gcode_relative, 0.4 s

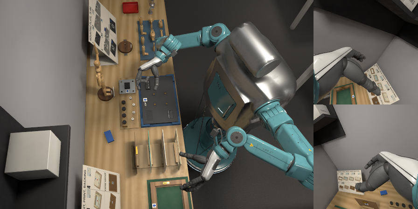R 491 -94 539, 35 79 -50, 93 -37 7, 37, tips 15 11 124, 16 82 125, 6 44 75. L 510 310 608, 79 -37 -49, -37 -92 11, 96, tips 15 12 123, 21 -106 124, 4 -106 125. Base. Camera 705 472 1591, -19 -40 -90, -92 38 3

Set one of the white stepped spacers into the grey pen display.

T1 G91 G1 X3.3 Y-50.2 Z-73.6 A-3.8 B1.6 C2.5 S24.9
T1 M100 (thumb) 0.0 12.8 -0.3
T1 M100 (index) 0.0 -13.6 -0.4
T1 M100 (middle) 0.0 0.0 -0.9
